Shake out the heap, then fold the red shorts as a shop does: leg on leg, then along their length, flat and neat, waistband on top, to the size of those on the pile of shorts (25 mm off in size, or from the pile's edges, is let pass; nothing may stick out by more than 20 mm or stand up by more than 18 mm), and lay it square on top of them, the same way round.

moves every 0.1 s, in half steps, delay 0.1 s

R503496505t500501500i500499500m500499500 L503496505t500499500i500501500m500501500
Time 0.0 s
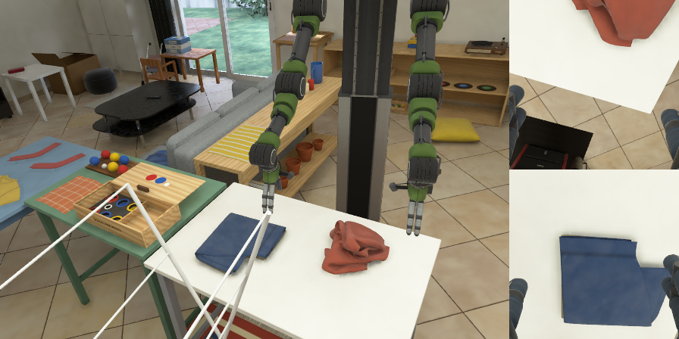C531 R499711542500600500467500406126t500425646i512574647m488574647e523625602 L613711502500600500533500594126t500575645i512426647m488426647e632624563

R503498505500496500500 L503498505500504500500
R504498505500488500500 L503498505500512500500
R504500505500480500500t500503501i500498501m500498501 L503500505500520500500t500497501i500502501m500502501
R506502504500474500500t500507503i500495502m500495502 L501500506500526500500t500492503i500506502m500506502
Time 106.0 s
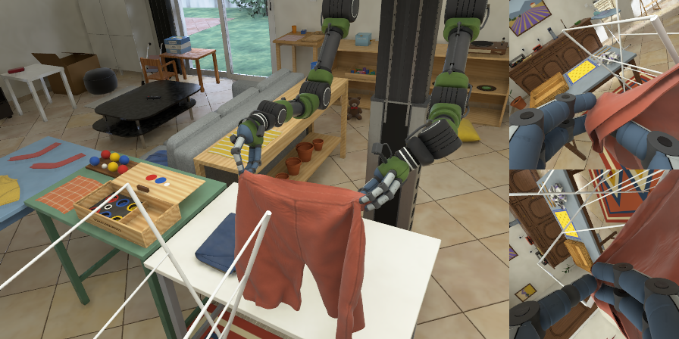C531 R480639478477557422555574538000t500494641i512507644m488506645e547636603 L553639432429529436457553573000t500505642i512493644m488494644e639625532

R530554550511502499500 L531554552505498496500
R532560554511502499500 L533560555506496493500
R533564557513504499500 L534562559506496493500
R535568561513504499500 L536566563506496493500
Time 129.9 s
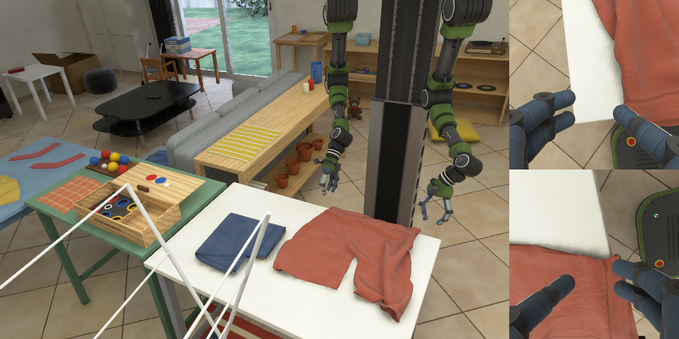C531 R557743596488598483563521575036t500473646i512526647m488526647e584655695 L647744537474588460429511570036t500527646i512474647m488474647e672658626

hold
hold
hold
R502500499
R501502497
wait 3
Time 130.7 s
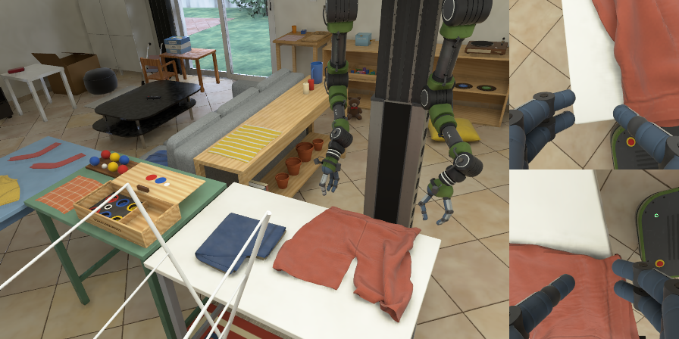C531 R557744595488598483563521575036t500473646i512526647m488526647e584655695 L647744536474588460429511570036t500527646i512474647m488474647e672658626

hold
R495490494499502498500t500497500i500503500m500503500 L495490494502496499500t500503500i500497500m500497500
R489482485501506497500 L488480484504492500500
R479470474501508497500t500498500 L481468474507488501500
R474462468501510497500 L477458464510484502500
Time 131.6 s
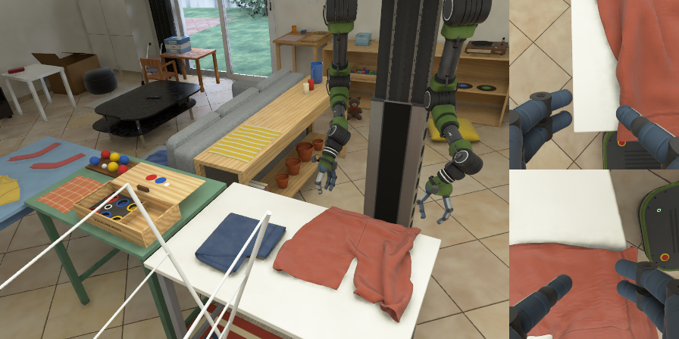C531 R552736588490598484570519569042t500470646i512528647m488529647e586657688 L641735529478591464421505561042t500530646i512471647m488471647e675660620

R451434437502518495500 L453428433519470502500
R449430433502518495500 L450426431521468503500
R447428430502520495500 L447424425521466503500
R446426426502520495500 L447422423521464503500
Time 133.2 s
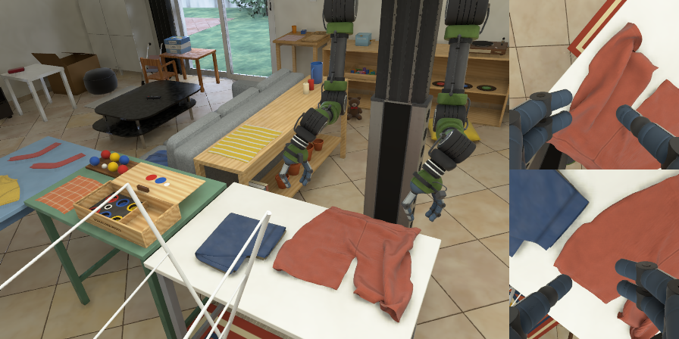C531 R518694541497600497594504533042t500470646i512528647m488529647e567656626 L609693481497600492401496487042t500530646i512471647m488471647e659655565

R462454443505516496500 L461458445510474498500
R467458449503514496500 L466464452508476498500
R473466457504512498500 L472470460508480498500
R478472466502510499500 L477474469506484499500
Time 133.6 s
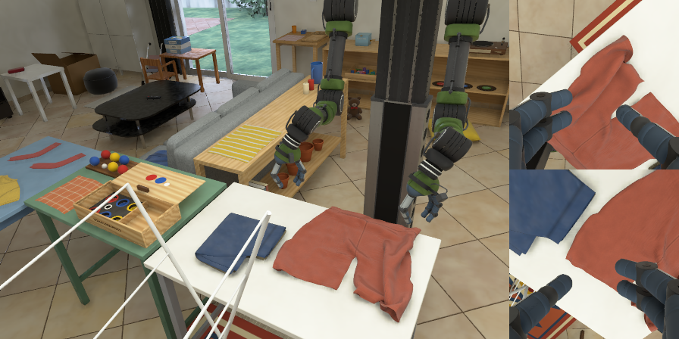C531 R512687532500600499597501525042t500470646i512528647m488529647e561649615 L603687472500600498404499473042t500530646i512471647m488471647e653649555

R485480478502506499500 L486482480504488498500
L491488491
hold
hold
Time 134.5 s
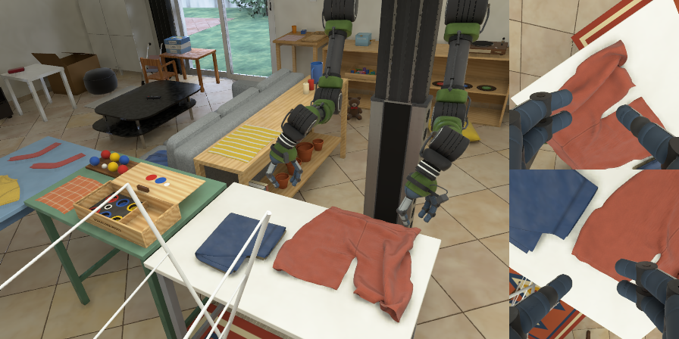C531 R510685528500600500598500522042t500470646i512528647m488529647e560647611 L600685469501600500406501466042t500530646i512471647m488471647e651647552

B512502500
B524504501
B534506501
B537506501
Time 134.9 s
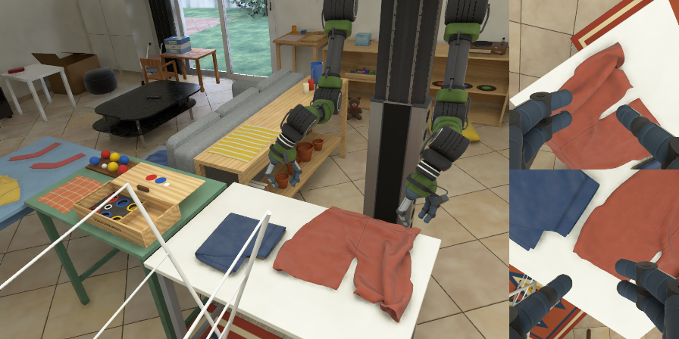C531 R508684524500600500598500522042t500470646i512528647m488529647e556646602 L598684464500600500406500466042t500530646i512471647m488471647e648647544

B535505501
B526504501
B514502501
hold
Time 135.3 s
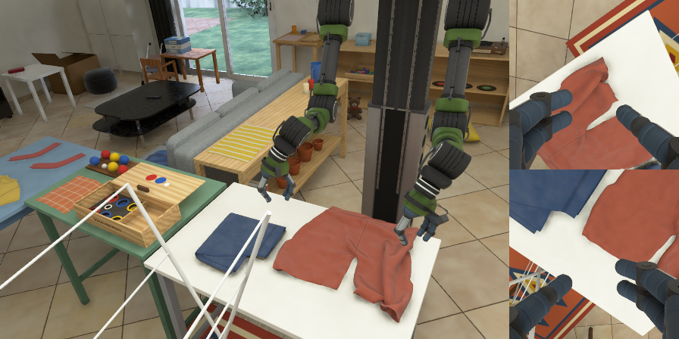C531 R501686507501600501598499522042t500470646i512528647m488529647e552647592 L592686448501600501406501466042t500530646i512471647m488471647e644647534

hold
hold
hold
hold
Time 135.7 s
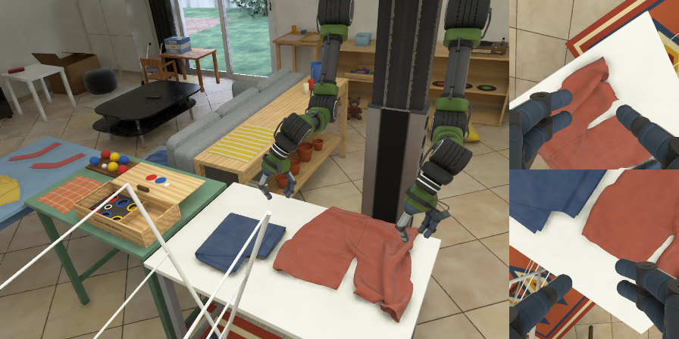C531 R503683512500600500598500522042t500470646i512528647m488529647e552647593 L594683452500600500406500466042t500530646i512471647m488471647e644647534

hold
hold
hold
hold
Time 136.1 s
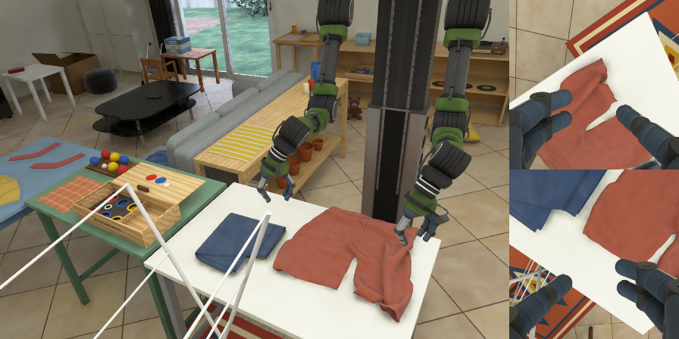C531 R502685509500600501598500522042t500470646i512528647m488529647e552647592 L593685450501600501406501466042t500530646i512471647m488471647e644647534

hold
hold
hold
hold
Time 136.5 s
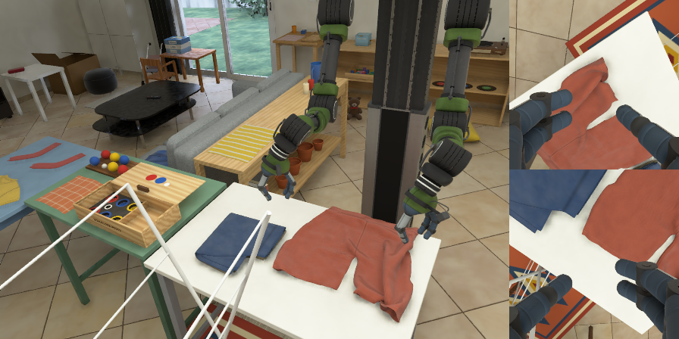C531 R503684510500600500598500522042t500470646i512528647m488529647e552647592 L593684451500600500406500466042t500530646i512471647m488471647e644647534

hold
R502502504 L502500504
R503508505e499508498 L503508505e499508498
R503520505e498520496 L503518505e498520496
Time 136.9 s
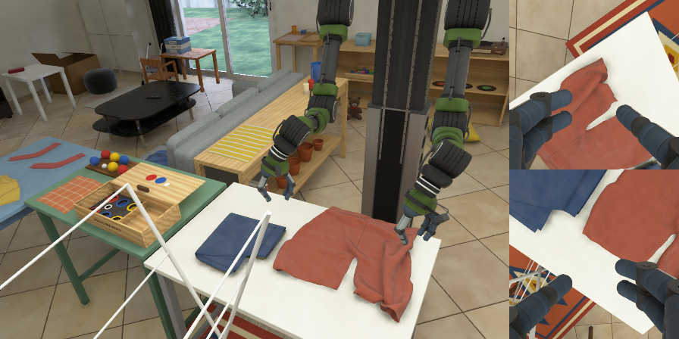C531 R502685509500600500598500522042t500470646i512528647m488529647e552647592 L593685450501600500406501466042t500530646i512471647m488471647e644647534

R502532504e497534495 L502534504e497534495
R501546502e497546495 L501546502e497546495
R498558501e498552496 L498558501e498552496
R498568501e499556498 L498568501e499556498
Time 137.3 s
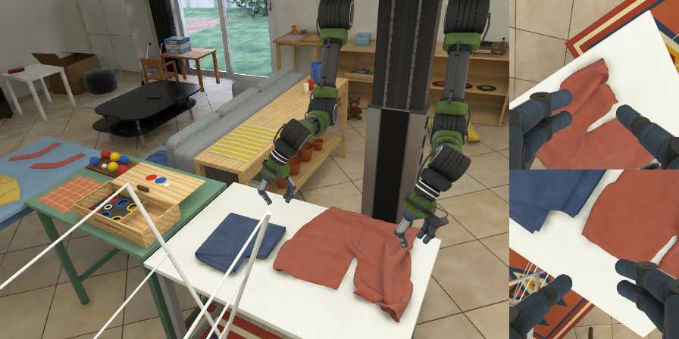C531 R503690510500600500598500522042t500470646i512528647m488529647e552653592 L593690451501600500406501466042t500530646i512471647m488471647e644654534

R499566503e499556498 L499566503e499556498
R502562504e499556498 L502562504e499556498
R502558504e498556496 L502556504e498556496
R502558504e498556496 L502556504e498556496
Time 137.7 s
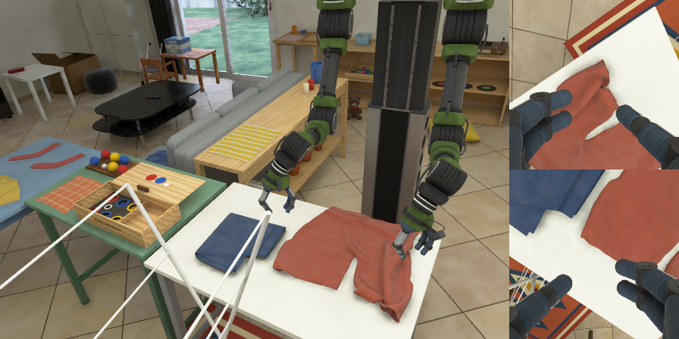C531 R502701510500600500598500522042t500470646i512528647m488529647e552662592 L593701451501600500406501466042t500530646i512471647m488471647e644663534

R501558502e498556496 L501558502e498556496
R501556502e498556496 L501556502e498556496
R501558502e498556496 L501558502e498556496
R501554502e498556496 L501554502e498556496
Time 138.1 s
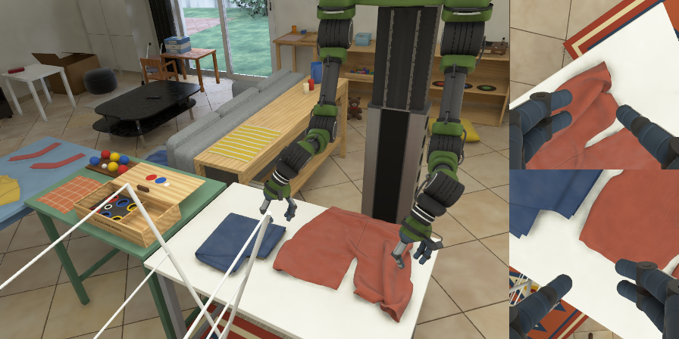C531 R502710510500600500598500522042t500470646i512528647m488529647e552671592 L593710451501600500406501466042t500530646i512471647m488471647e644672534

R499556503e498556496 L502556504e498556496
R499554503e498556496 L502554504e498556496
R499558503e498556496 L499556503e498556496
R501558502e498556496 L499558503e498556496
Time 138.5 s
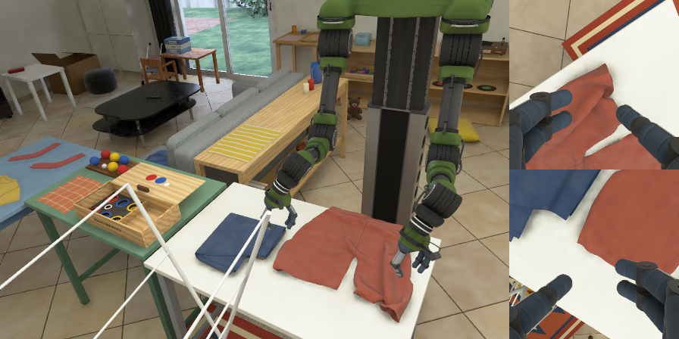C531 R502719510500600500598500522042t500470646i512528647m488529647e552680592 L593719451501600500406501466042t500530646i512471647m488471647e644681534

R501558502e498556496 L499558503e498556496
R501558502e498556496 L501558502e498556496
R501556502e498556496 L501556502e498556496
R501556502e498556496 L501556502e498556496
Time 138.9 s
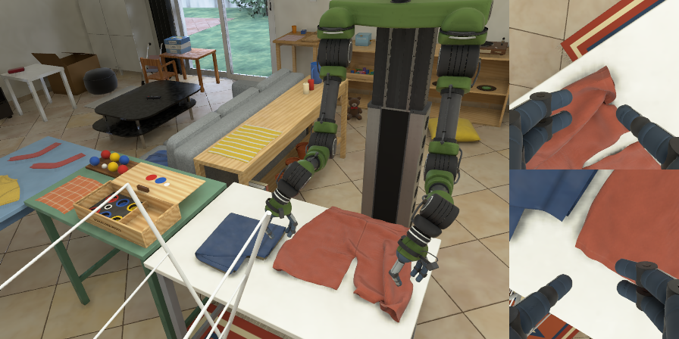C531 R502728510500600500598500522042t500470646i512528647m488529647e552689592 L593728451501600500406501466042t500530646i512471647m488471647e644690534

R501556502e498556496 L501556502e498556496
R501556502e498556496 L501556502e498556496
R501556502e498556496 L501556502e498556496
R500552504e498556496 L501552502e498556496
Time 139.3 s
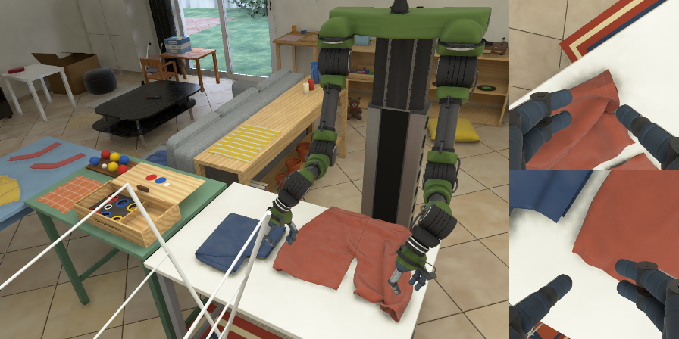C531 R502737510500600500598500522042t500470646i512528647m488529647e552698592 L593737451501600500406501466042t500530646i512471647m488471647e644699534

R500546504e498556496 L501546502e497556495
R499538503e497548495 L499536503e497548495
R501526502e497534495 L499524503e497534495
L499512503
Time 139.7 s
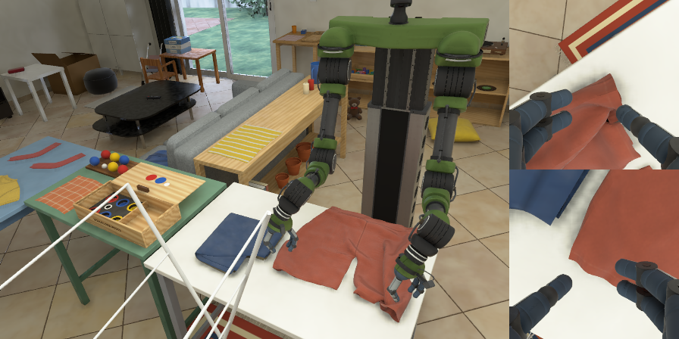C531 R502744510500600500598500522042t500470646i512528647m488529647e552706592 L593744451501600500406501466042t500530646i512471647m488471647e644707534

hold
hold
hold
R498508501t500502499i500498499m500498499 L500502504500496500500t500498499i500502499m500502499
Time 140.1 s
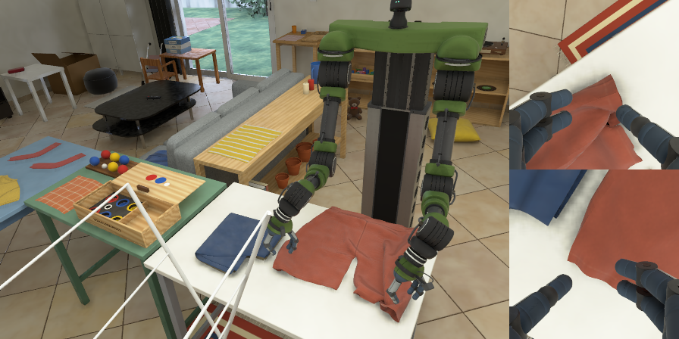C531 R502745510500600500598500522042t500470646i512528647m488529647e552707592 L593745451501600500406501466042t500530646i512471647m488471647e644708534

R497516499t500506499i500495499m500495499 L496506506500492500500t500493498i500505499m500505499
R495526498t500503499i500497499m500497499 L493512510500486500500t500497499i500503499m500502499
R495534498t500506499i500495499m500495499 L492518511498482501500t500493499i500505499m500505499
R494540496t500498501i500502501m500501501 L491526513500478500500t500502501i500499501m500498501
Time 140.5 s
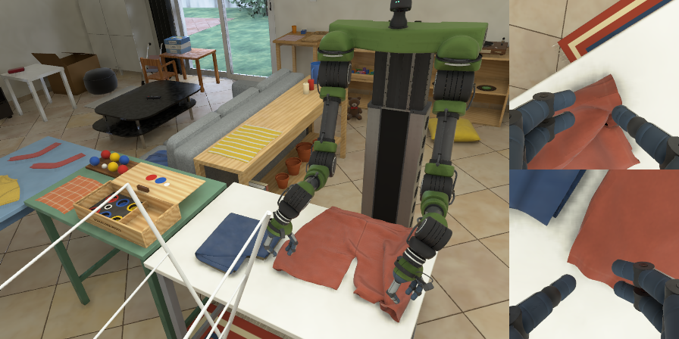C531 R502748509500600500598500522034t500474645i512525646m488526646e552707592 L592746451501600500408501462034t500526644i512474646m488475646e644708535

R495544498m500502501 L493534512498474501500t500503501i500498501m500498501
R495546498i500503501 L492542511500474500500
R498546501 L495548509498474501500
R498546501 L496552506500478500500
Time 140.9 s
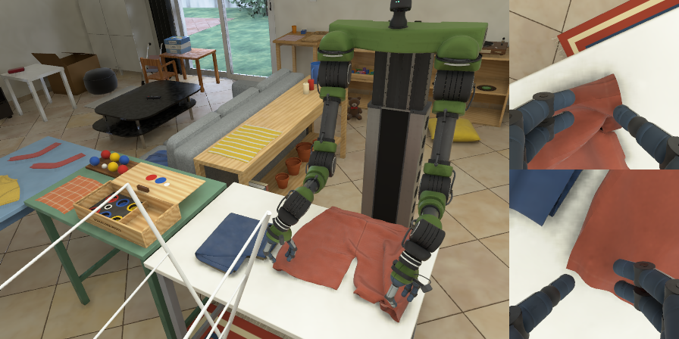C531 R501755509500600500598500522037t500472646i512527647m488527647e551707592 L591753453500600500414500448037t500528645i512473647m488474647e644710539

R501542502 L496552506498482501500
R501538502 L498552505500488500500
R501530502 L498546505500492500500
R501520502 L499532503
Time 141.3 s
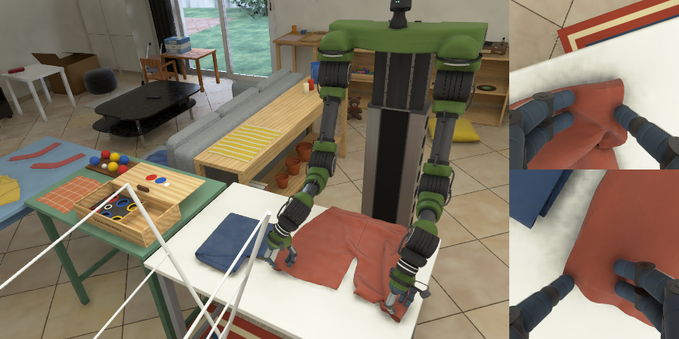C531 R501762508500600500598500522038t500472646i512527647m488527647e552708592 L591761453500600500419500442037t500528645i512473647m488473647e644711541

R501510502
L501506502498498501500
hold
hold
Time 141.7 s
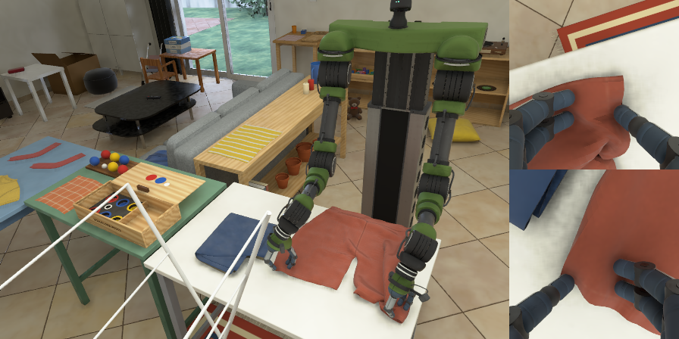C531 R501763508500600500598500522038t500472646i512527647m488527647e552708592 L590763453500600500420500440037t500528645i512473647m488473647e644712541

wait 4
R500498504
hold
hold
R501498502
hold
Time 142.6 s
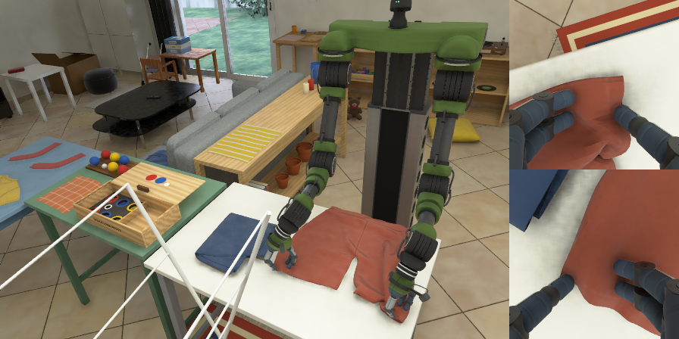C531 R501763509500600500598500522038t500472646i512527647m488527647e552708593 L590763453500600500420500440037t500528645i512473647m488473647e644712541

hold
R501500502 L501500502
R501502502 L501502502
R501506502 L501506502
R501508502 L501506502
R501508502 L501508502
R501508502 L501508502
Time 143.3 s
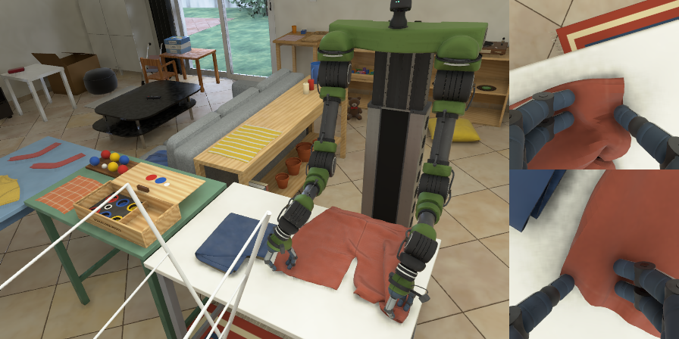C531 R501764509500600500598500522038t500472646i512527647m488527647e552708592 L590764453500600500420500440037t500528645i512473647m488474646e644712541

R501508502 L501508502
hold
Rt500503499i500497499m500498499 L501506502t500497500i500502500m500502500
R499506503t500509498i500494499m500494499 Lt500490497i500508498m500507498
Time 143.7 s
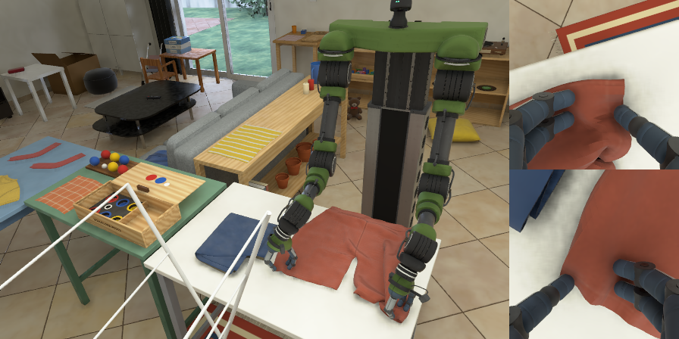C531 R501764509500600500598500522037t500472646i512526647m488526647e552707592 L591764453500600499420500440037t500528645i512473646m488474646e644712541

Rt500513496i500490498m500490498 Lt500483495i500513497m500513497
Rt500513496i500490498m500490498 Lt500485495i500513497m500512497
R500506504t500514495i500487497m500487497 Lt500487495i500512497m500512497
Rt500507499i500492499m500493499 Lt500495499i500506499m500506499
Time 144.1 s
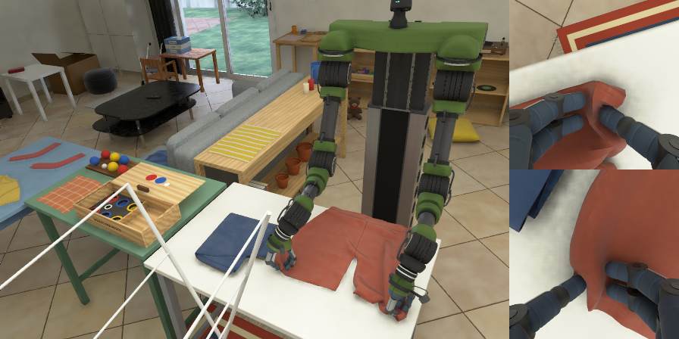C531 R501765509500600500598500522011t500488641i512516644m488515644e552708592 L591765453500600500420500440006t500510640i512487643m488486643e644712541

Rt500501501i500497500m500497500 L499502503t500501502i500501501m500502501
R501504502t500497502i500500501m500501501 Lt500504504i500498502m500499502
Rt500497502i500501501m500501501 L498504501t500505503i500497502m500498502
Rt500496502i500502502m500502502 Lt500504502i500497502
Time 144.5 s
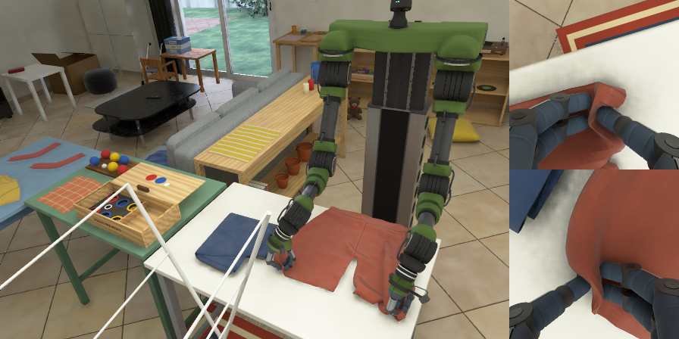C531 R501765509500600500598500522008t500488642i512513644m488513644e552708592 L591765453500600500420500440006t500512642i512489644m488488644e644712541

Rt500496502m500503502 Lt500503502i500497502m500498502
R501506502i500503502 L501506502t500503502i500497502m500497502
R501508502t500497501m500504501 Li500497502
Rt500496502i500505502m500505502 Lt500504501i500495502m500495502
Rt500494502i500506502m500507502 L502506504t500506501i500493502m500493502
R502506504t500494502i500507502 Lt500506501i500492502
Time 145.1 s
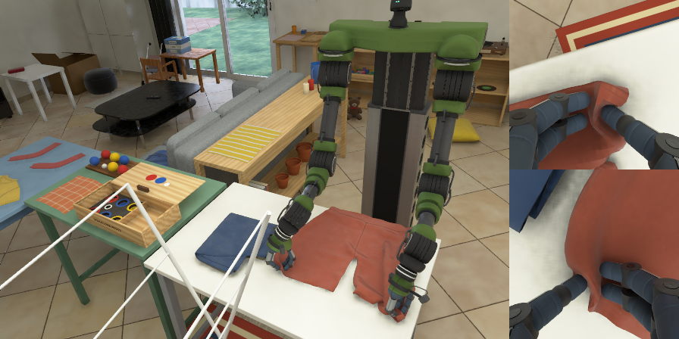C531 R501765509500600500598500522012t500485644i512514645m488514645e551707592 L590765453500600499420499440012t500516645i512487645m488487645e644712541

Rt500493502i500507502m500507502 Lt500506501i500491502m500492502
Ri500507502m500507502 Li500492502m500492502
Rt500494501i500506502 Li500492502m500492502
R502508504t500495501i500506502m500506502 L502506504t500502500i500492501m500493502
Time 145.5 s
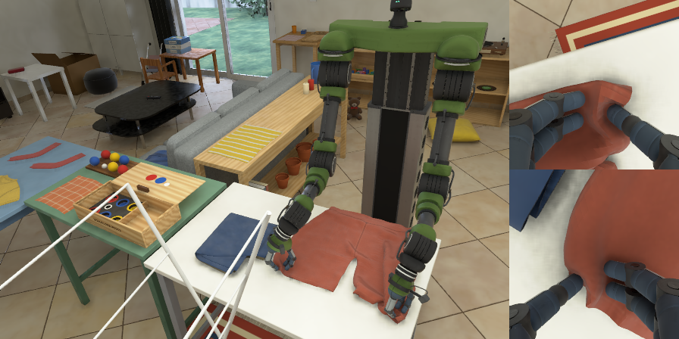C531 R501764508500600500598500522022t500480645i512519646m488519646e552707592 L590765453500600499420499440023t500522646i512482646m488482646e644712541

Rt500502499i500500501m500499500 Lt500497499i500500501m500500501
R502506504t500510498i500495499m500494499 Lt500489496i500507498m500507498
Rt500516495i500489497m500489497 Lt500481493i500515496m500513496
Rt500517493i500487496m500487496 Lt500478490i500518494m500517494
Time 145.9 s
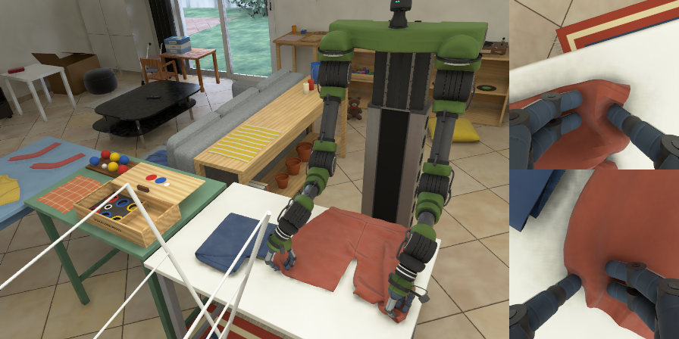C531 R501764508500600500598500522020t500481645i512518646m488518646e552707592 L590765453500600499420500440020t500519644i512482646m488482645e644712541

Rt500516492i500487495m500487495 Lt500482491i500516494m500516494
R499504503t500508497i500492498m500493498 Lt500489496i500510497m500510497
Rt500503500i500496500m500497500 L501502502t500494499i500506499m500505500
R499506503t500501501i500498501m500499501 L501504502t500498500i500503500m500502500
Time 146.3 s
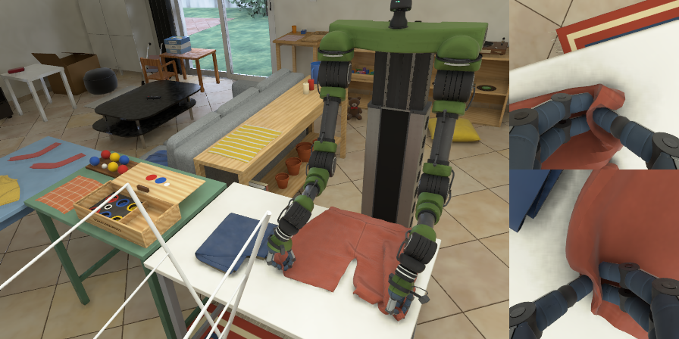C531 R501765509500600500598500522003t500491642i512512644m488511644e552708592 L590765453500600500420500440000t500508641i512491644m488492643e644712541

Rt500499501i500499501m500500501 L501506502t500500501i500502500m500501501
Rt500499501i500500501m500501501 Lt500501502i500501501m500499501
Rt500499501 Lt500503502i500499501m500498501
Rt500498501i500501501m500502501 Lt500503502m500497502
Li500498501
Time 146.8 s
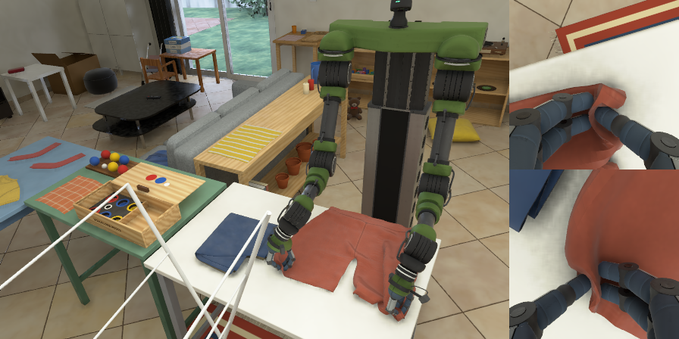C531 R501765509500600500598500522006t500489644i512512645m488511645e551707592 L590765453500600499420499440002t500510643i512491644m488491644e644712541

Rt500498501i500502501m500502501 Lt500503502i500497502m500496502
R500506504t500500501i500500501m500501501 Lt500501500i500498501m500498501
Rt500508497i500494498m500494498 Lt500494498i500503500m500502500
Rt500516492i500487495m500488495 L501506502t500489495i500507498m500506498
Rt500517491i500486494m500487494
R501506502t500522487i500482492m500483492 Lt500484492i500511495m500511495
Rt500523487i500481492m500482492 Lt500481490i500514494m500514494
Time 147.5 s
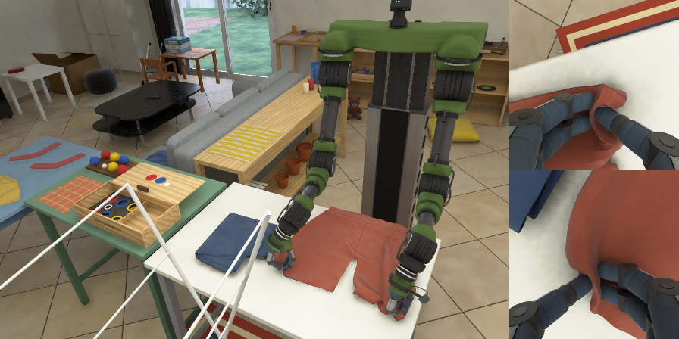C531 R501765509500600500598500522002t500491643i512510644m488509644e552708592 L590765453500600499420500440000t500508643i512492644m488493644e644712541

Lt500478487i500517492m500517492
R499506503t500523486 Lt500477486i500518492
Ri500481491 Lm500517492
L502506504
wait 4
R497502504 L501500502
R495496504 L501494502502502499500
R492488506 L503486501
R490482507 L504478500i500518491
R488474508 L506468499500502500500
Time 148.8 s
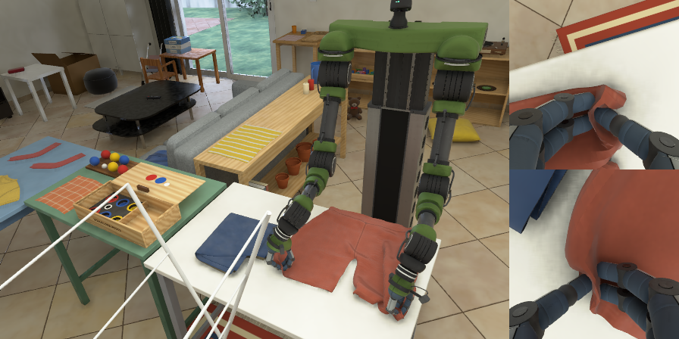C531 R500764509500600500598500522002t500491643i512510644m488509644e551708593 L591764453500600500419500441000t500508643i512492645m488493644e644712541

R486468509m500482491 L505464497500504500500
R483466510 L506462495
R480466509 L506462493500504500500
R477466508 L507464492500504500500
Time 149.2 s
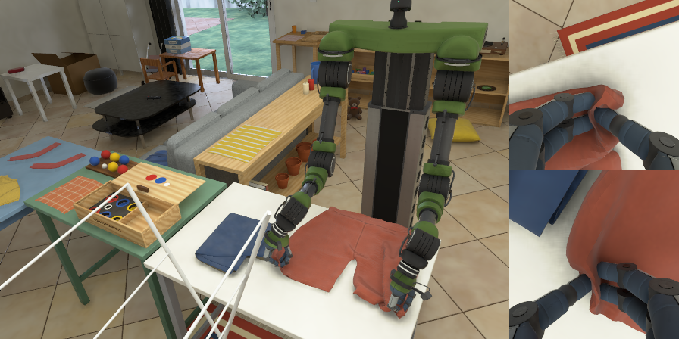C531 R498760510500600500598500522002t500491643i512510644m488509644e550708593 L591759452500600500418500442000t500508643i512492644m488493644e644711540

R474466510 L509466491500504500500
R472466511 L510468489500504500500
R470470512 L511470486500504500500
R467474513 L514474478500504500500
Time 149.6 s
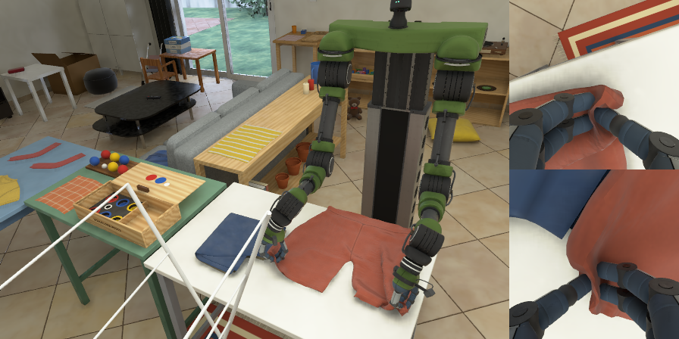C531 R494755511500600500598500522002t500491643i512510645m488509644e549707593 L593754451500600500417500444000t500508643i512492644m488493644e644710538

R461476511 L515478471500506500500
R455478512 L517482461
R449480508 L516484455500506500500
R443482507499502503500 L517486450
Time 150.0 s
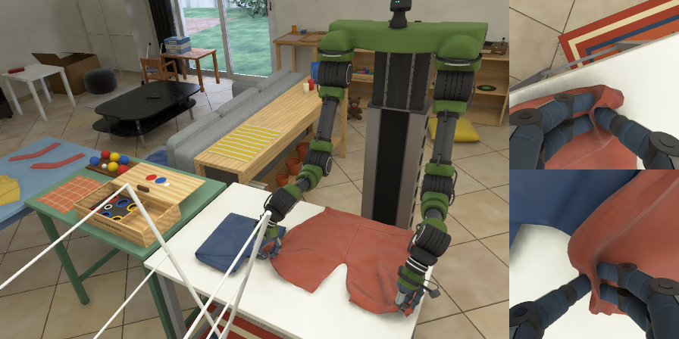C531 R488752513500600500598500522002t500491643i512510645m488509644e545706592 L595751446500600500416500446000t500508643i512492644m488493644e644707533

R440482504 L514488449500504500500
R443484500 L507490453500504500500
R446486499 L500494458500504500500
R453488493 L492504464
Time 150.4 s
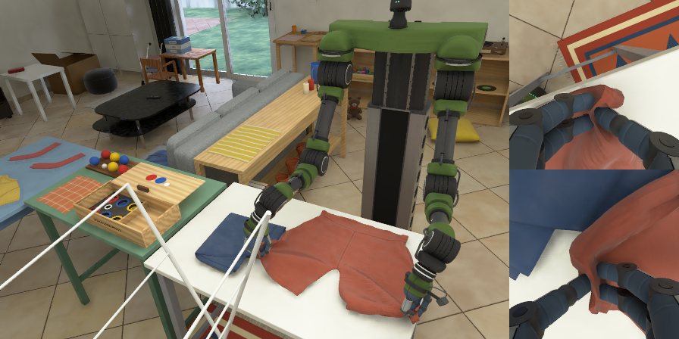C531 R479749513499600500598501521002t500491643i512510645m488509644e541703590 L596750438500600501414501448000t500508643i512492644m488493644e643702526

R460492490 L486514469
R466498485 L479522474
R473504480 L476528478
R477512473 L480532485
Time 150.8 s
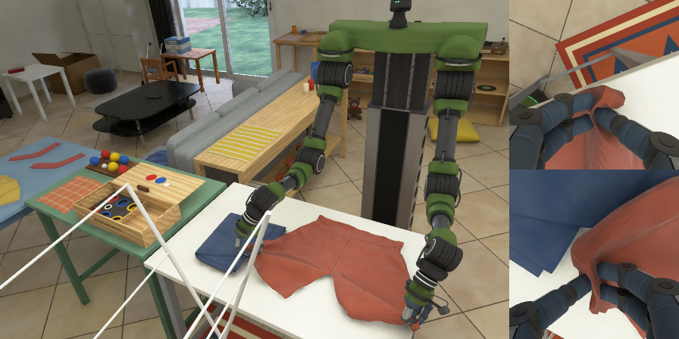C531 R473748512500600500598500521002t500491643i512510645m488509644e538700588 L595751433500600501414501449000t500508643i512492644m488493644e642699523

R480518472 L482532491498500501500
R485522476 L488530497
R490524483 L490528502
R497524488 L494526505
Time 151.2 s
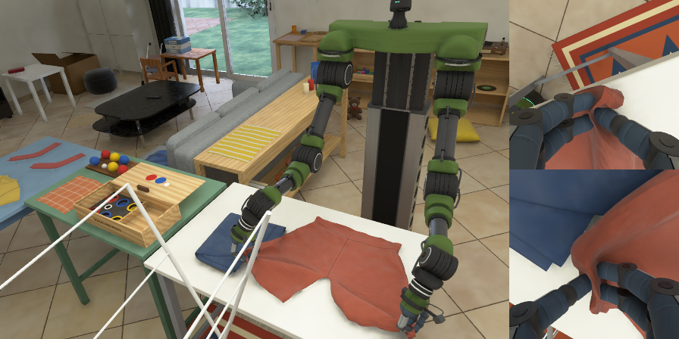C531 R470751507500600500598500521002t500491643i512510645m488509644e534694583 L591757431500600501414501449000t500508643i512492644m488493644e640696520

R501522493 L495522504
R505518497 L498520505
R506516499 L498516505
R506510499
